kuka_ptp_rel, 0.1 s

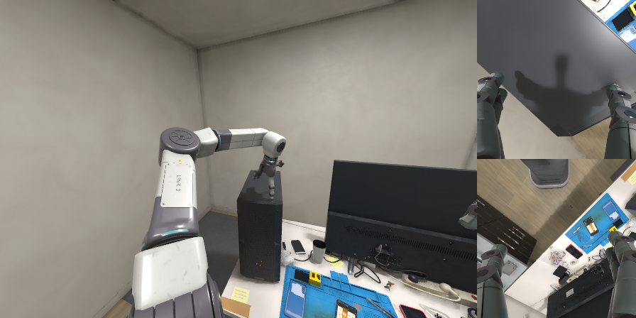R joints 146 6 -96 79 142 -100 -15, 410 66 1434, 0 0 -100, 0 100 0, 126, tips 0 -75 146, 12 74 147, -12 74 147. L joints 0 123 -10 76 -74 82 -105, 429 704 1242, -1 34 -94, 0 -94 -34, 126, tips 0 75 146, 12 -74 147, -12 -74 147. Torso joints 343. Camera 53 90 1573, 36 89 -26, 92 -39 -4

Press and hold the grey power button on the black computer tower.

; hold
